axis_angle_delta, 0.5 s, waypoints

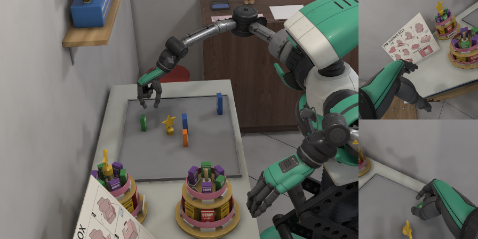R 593 -259 152, 3 23 -97, 98 -19 -1, 11, tips 15 28 125, 15 65 125, 6 44 74, -10 40 66, -21 39 60. L 351 382 260, 0 0 -100, -100 0 0, 96, tips 15 12 123, 21 -106 124, 4 -106 125, -13 -107 122, -28 -104 102. Base. Camera 632 1090 1009, -8 -82 -57, -99 14 -6

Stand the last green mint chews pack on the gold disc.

right position: 2.6 -6.6 -5.7; rotation: -0.33 -0.02 -0.95 6.5; gripper: 1.2; thumb: 0.0 0.0 0.0; index: 0.0 0.0 0.0; middle: 0.0 0.0 -0.1; little: 0.0 0.0 0.0
left position: 0.0 0.0 0.0
base: 0.0 0.0 0.0
